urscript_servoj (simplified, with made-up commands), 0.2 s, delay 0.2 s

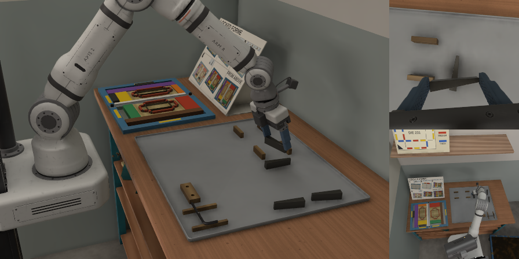R joints 23 31 100 19 33 -44, 634 -201 96, 34 4 -94, 12 -99 0, 79. Torso joints 447. Base. Camera -35 -1199 692, 35 83 -43, 92 -39 -1
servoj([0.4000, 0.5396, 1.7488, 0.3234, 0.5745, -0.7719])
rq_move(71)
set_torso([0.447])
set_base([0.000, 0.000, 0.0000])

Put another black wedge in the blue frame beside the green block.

servoj([0.2583, 0.3844, 2.0153, 0.2963, 0.4359, -0.6087])
rq_move(85)
